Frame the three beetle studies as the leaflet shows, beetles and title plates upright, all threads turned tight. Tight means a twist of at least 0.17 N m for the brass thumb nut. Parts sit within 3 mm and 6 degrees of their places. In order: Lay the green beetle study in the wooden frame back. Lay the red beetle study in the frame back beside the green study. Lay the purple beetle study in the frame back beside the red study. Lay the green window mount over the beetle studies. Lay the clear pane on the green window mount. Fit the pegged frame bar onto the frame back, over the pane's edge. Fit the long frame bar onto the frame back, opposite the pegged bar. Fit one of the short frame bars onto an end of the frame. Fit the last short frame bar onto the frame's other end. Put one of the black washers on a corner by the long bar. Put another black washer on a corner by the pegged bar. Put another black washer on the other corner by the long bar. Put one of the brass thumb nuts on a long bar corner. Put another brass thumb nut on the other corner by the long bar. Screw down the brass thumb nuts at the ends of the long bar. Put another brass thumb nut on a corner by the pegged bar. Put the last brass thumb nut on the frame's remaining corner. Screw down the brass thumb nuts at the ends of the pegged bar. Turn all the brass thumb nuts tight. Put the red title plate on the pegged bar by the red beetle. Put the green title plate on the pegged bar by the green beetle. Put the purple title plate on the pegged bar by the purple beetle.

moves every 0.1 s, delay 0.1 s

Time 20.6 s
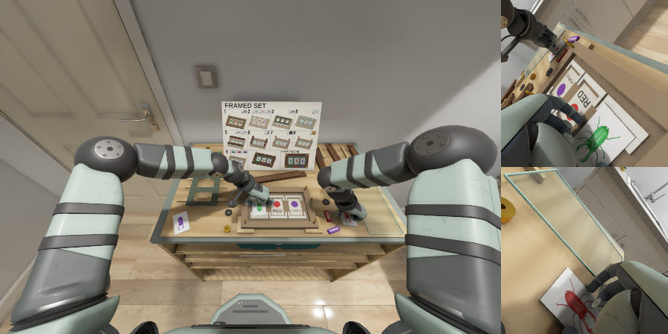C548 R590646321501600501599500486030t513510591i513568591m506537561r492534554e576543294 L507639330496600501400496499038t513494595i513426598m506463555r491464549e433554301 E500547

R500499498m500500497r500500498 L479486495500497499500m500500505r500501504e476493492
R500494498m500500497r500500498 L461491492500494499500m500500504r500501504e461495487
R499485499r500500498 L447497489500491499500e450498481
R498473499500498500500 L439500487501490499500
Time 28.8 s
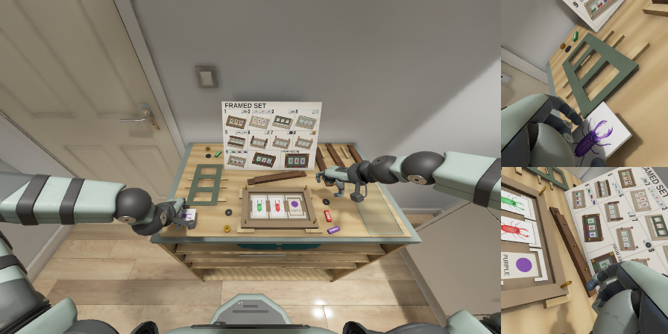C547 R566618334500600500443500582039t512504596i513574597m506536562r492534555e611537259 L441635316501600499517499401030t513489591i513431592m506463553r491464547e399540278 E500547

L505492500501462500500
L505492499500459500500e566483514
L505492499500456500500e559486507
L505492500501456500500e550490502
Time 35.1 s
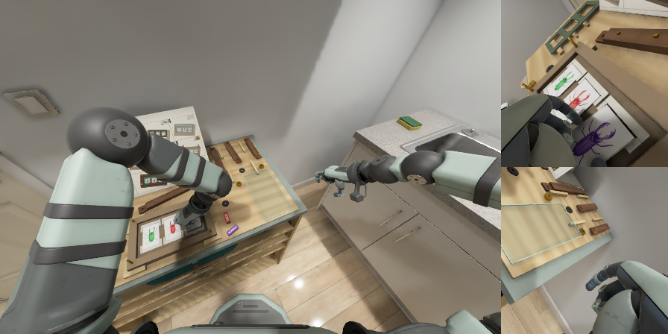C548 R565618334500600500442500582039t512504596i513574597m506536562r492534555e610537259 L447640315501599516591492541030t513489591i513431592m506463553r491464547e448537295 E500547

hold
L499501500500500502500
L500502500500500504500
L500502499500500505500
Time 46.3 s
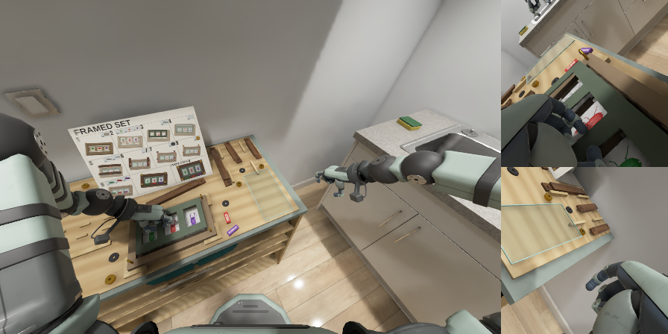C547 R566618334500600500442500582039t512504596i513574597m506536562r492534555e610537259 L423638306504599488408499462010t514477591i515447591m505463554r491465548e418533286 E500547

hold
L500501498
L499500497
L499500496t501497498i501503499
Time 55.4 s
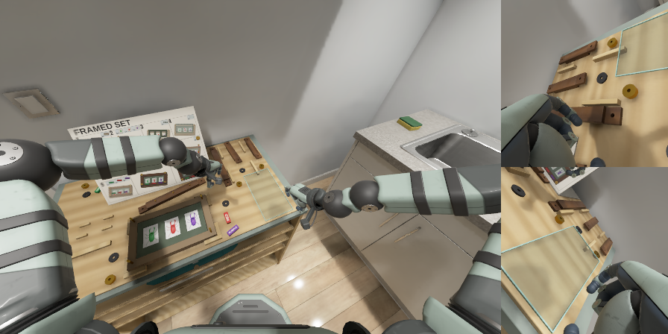C548 R535633327493599514453484587028t513511591i513567591m505536561r492534555e600540276 L469626350499600496475495403029t513489591i513432592m505464562r491466555e410546289 E500547

R477510493504502502500 L560511525499484501500
R488505497502501501500 L558512524499484501500
R496501498 L554511523499486501500
L543508517499489501500
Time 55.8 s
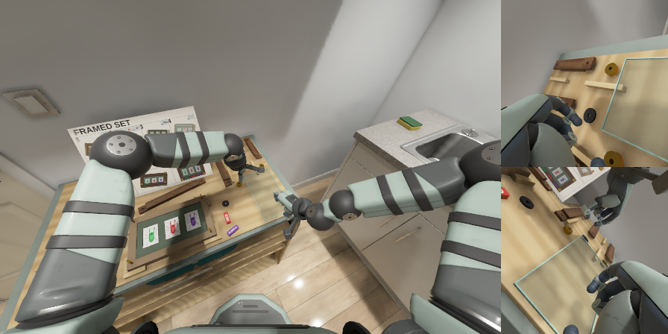C548 R526637325491598518457479588028t513511591i513567591m505536563r492534556e591543286 L493632361499600493498493400029t513489591i513432592m505464562r491466555e442551301 E500547

L529505512500492501500
L514502506
hold
hold
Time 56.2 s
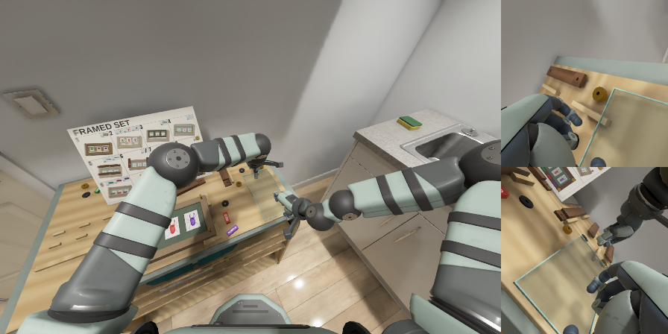C548 R526637325491598518457479588028t513511591i513567591m505536563r492534556e591543286 L504634366498600492507492401029t513489591i513432592m505464562r491466555e462557301 E500547

hold
hold
hold
hold
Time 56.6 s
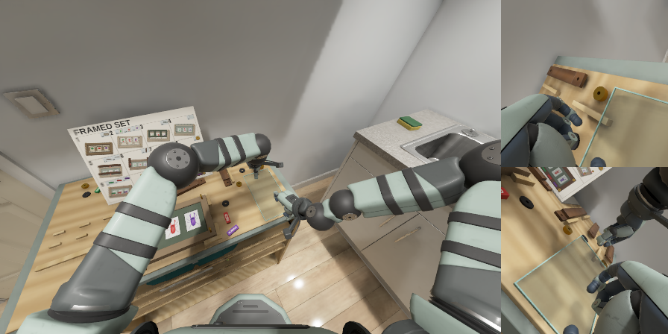C548 R526636325491598518456479588028t513511591i513567591m505536563r492534556e591543286 L504634366498600492507492401029t513489591i513432592m505464562r491466555e462557301 E500547

R500500500
hold
L498499499500499500500
hold
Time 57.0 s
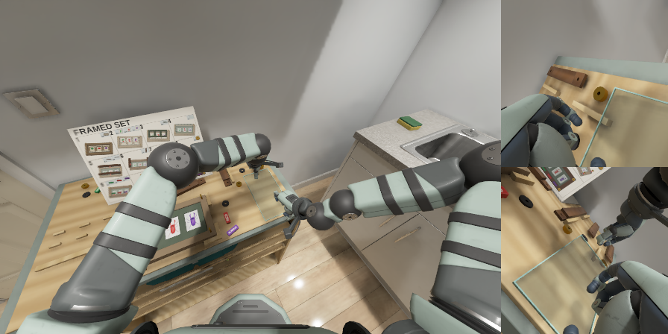C548 R526637325491598518456479588028t513511591i513567591m505536563r492534556e591544286 L504634366498600492507492401029t513489591i513432592m505464562r491466555e462557301 E500547

hold
R496509500500503500500 L499506502500502499500
R493519502500506500500 L499512506500503499500
R493522502 L498517507500503499500
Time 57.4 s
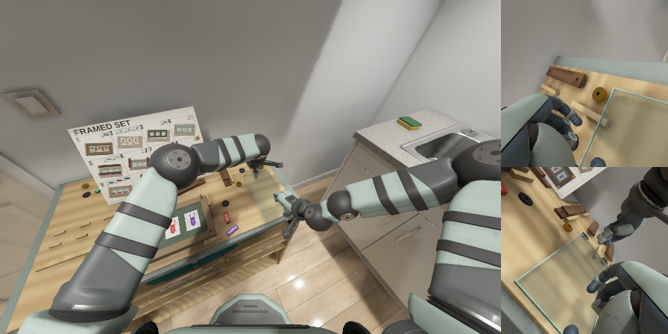C547 R526639326491598519459480589028t513511591i513567591m505536563r492534556e590544287 L503635367498600492506492401029t513489591i513432592m505464562r491466555e462558302 E500547

R496517501 L499517505
R499509499 L500514501
R500502498 L500509498501501500500
L499504498
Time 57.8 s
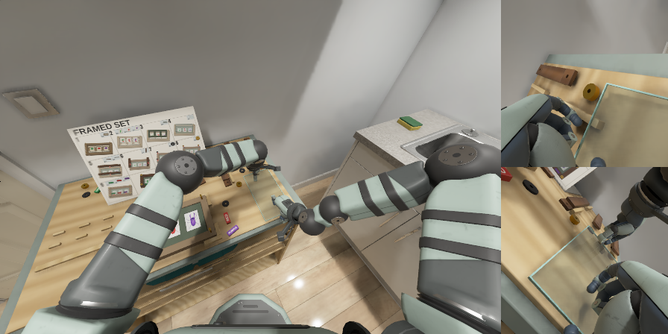C548 R524645326492598519461479590028t513511591i513567591m505536563r492534556e587550291 L504642369499600492504492400029t513489591i513432592m505464562r491466555e463563302 E500547

hold
hold
hold
R499500500t500498500 L500500498
R498500501 L500500497
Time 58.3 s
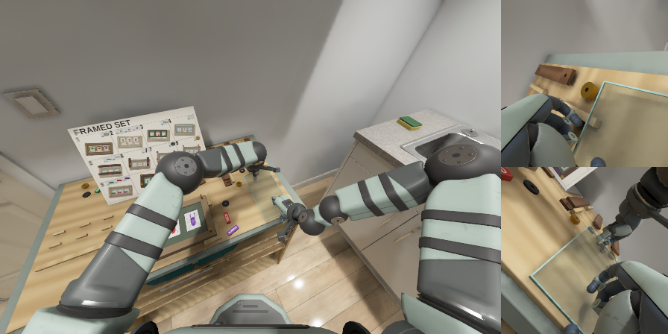C548 R525645326492598519461480590027t513512591i513567591m505536563r492534556e587550292 L503643369499600493504493400029t513489591i513432592m505464562r491466555e463564302 E500547

R498500502 L501500496
R498500503t501499500 L501500496
R498500503 L501500496
R498500504 L501500496
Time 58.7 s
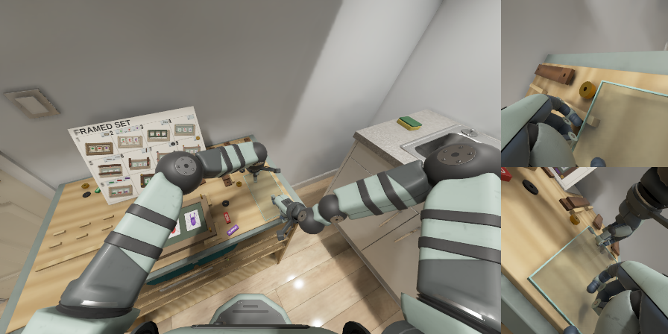C547 R524645327492598518461480590029t512510591i513567591m505536563r492534556e586550292 L504643369499600493504493400029t513489591i513432592m505464562r491466555e463564303 E500547

R498500503
R497500503 L500500497
R498499502t500501500 L500499497
R498498501501500500500 L500497498499500500500
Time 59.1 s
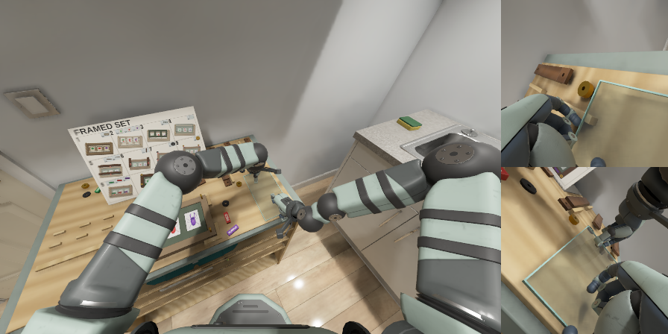C547 R524645328492598518461480590029t513510591i513567591m505536563r492534556e586549293 L504643367499600493504493400029t513489591i513432591m505464562r491466555e463563303 E500547

R498495500504500501500 L500495499497500499500
R499492499507500503500t500502499 L499492499494500497500i500502499
R500489498509500504500 L499489499491500496500i501503499
R499487498510500505500 L498487500490500496500
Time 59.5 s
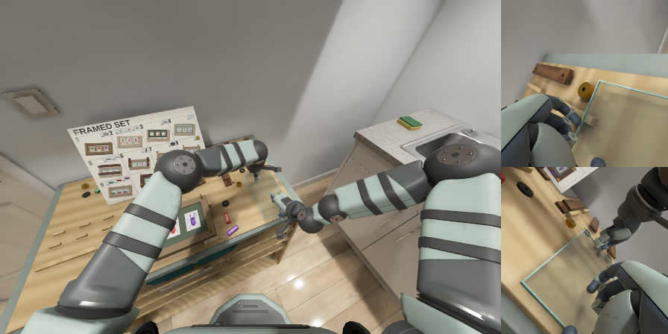C548 R524644328490597523461475589029t513510591i513567591m505536563r492534556e587550291 L505641367501599488504488401030t513489591i513430592m505464562r491466555e463562302 E500547

R499486498511500505500t499501499 L499486499490500495500i501504499
R500485498510500504500 L499485499491500496500
R500482499507500502500t499501499 L498482498494500497500
R498478500 L497479497i501505499
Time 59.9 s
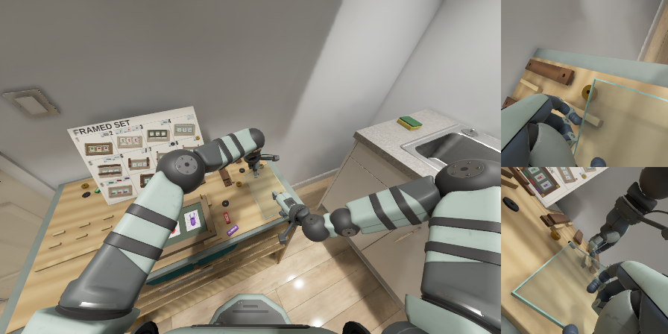C548 R524638328484592536464461584028t513511590i513567591m505536563r492534556e595557288 L504636367507596474503474403029t513489591i513431591m505464562r491466555e465562302 E500547

R495477499501498501500e501479492 L492478494499498500500
R492480497500496500500e499480493 L488481492500496500500
R490487496500493500500 L482489488500493499500i501506500
R488493496500490499500t499501499 L476496485500491499500
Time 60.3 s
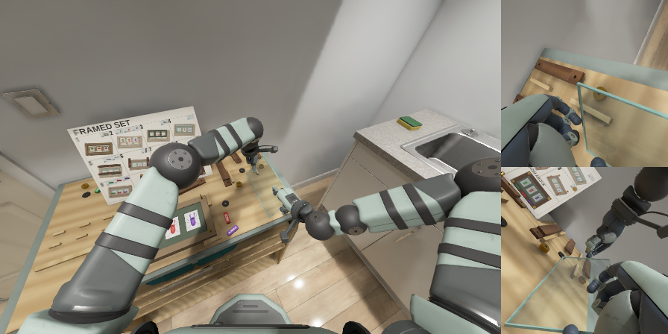C548 R523630327482591538462458582028t513511590i513567591m505536563r492534556e597551285 L502627366509596472505472404029t513489591i513431591m505464562r491466555e462557301 E500547

R486497496500489499500 L471499483500490499500e463494503
R484498496500488499500 L471500482500489499500i501507499e465497502
R484499495500488500500 L471500481500489499500e467498500
R484498495500488500500 L471500481499489499500
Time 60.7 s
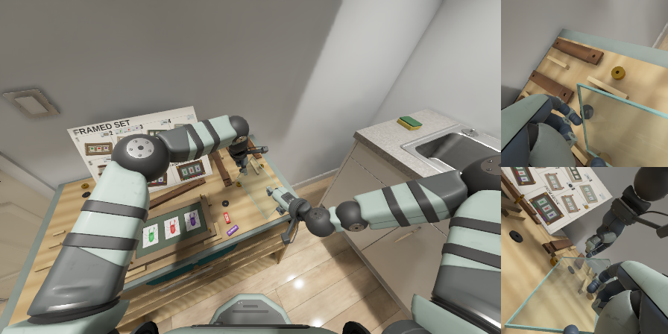C548 R518628325478591535450459576029t513511590i513567591m505536563r492534556e597549285 L492626360514596474519472406029t513489591i513431592m505464562r491466555e447553302 E500547

R484498496500488499500t499502499 L472500481499489499500
R483498496500488499500 L472500481500489500500
R483499496500488499500 L472501480500489500500e477490493
R483499496500488500500 L473501480500489499500i501507499e478490492
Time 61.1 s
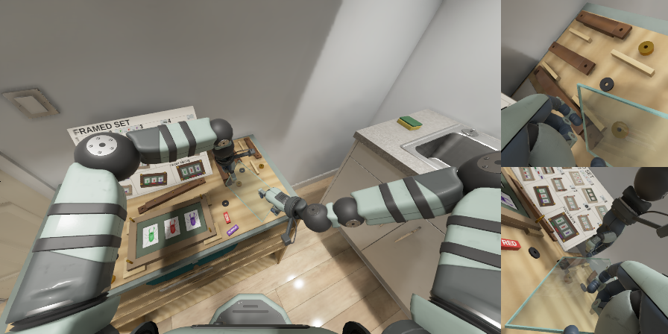C548 R512628323474591531437460566029t512511590i513567591m505536563r492534556e595549286 L480626354519595476534471410029t513489591i513432592m505464562r491466555e434551300 E500547

R482498497500488500500t500502499 L474500480500488499500i501507498e479489491
R482498497499489499500 L474500480500488499500e480491491
R482498497499488499500 L475500480500489499500i501507498e481491490
R481498498500488500500 L475501480499489499500e483490489
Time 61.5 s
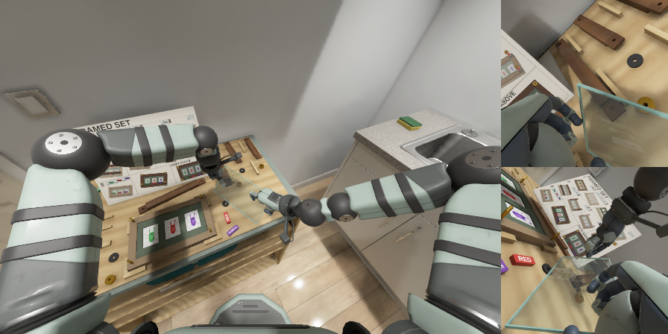C548 R506628322470592527428460557028t512511590i513567591m505536563r492534556e591548288 L470627347523595479547471417029t513489591i513432592m505464562r491466555e425546296 E500547

R481498498500488500500 L475500479499489499500e483492489
R481498498500488500500t501502499 L476500479500489500500
R482500497499488499500t501500500 L474500480500489500500i500499501
R482499497499489499500t501498500 L474500481500489500500i499495502e485492488
